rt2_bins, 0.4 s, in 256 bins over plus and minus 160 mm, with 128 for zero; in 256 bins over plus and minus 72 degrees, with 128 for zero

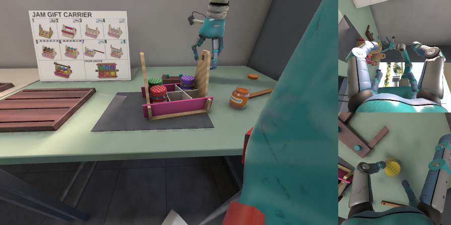R 353 -536 84, 16 -16 -97, -68 -73 1, 53, tips 0 -33 123, 96 0 109, 0 34 123, -96 0 108. L 389 -19 215, 18 -98 -1, 70 12 70, 91, tips 0 53 123, 52 0 123, 0 -52 123, -53 0 123. Base. Head -49 38. Camera 134 -65 184, 52 -60 -61, -75 -66 0

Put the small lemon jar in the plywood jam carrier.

0 128 126 120 128 127 126 148 128 128 128 128 128 128 128 128 128 128 128 128 128 128 128 128 128 128 70 128 128 128 128 128 128 128 128 128 128 128 128 128 128 128 128 128
